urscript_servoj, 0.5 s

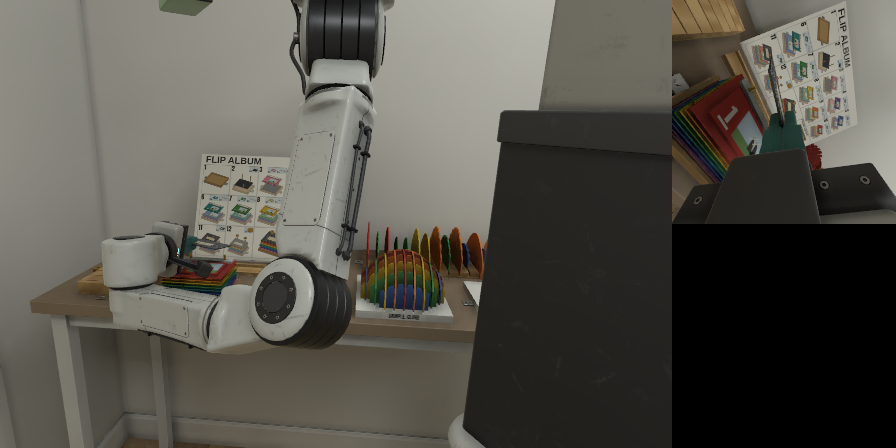R joints -148 34 121 100 -112 -59 12, 658 161 104, 81 -55 -18, 6 -22 97, 5. Torso joints 488. Base. Camera -209 325 372, 83 -50 -25, -51 -86 4
servoj([-2.5789, 0.5975, 2.1171, 1.7442, -1.9576, -1.0356, 0.2108])
rq_move(242)
set_torso([0.488])
set_base([0.000, 0.000, 0.0000])

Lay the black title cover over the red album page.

servoj([-2.6233, 0.5886, 2.1847, 1.6712, -2.0213, -1.0625, 0.1909])
rq_move(255)
set_base([0.000, 0.000, 0.0003])
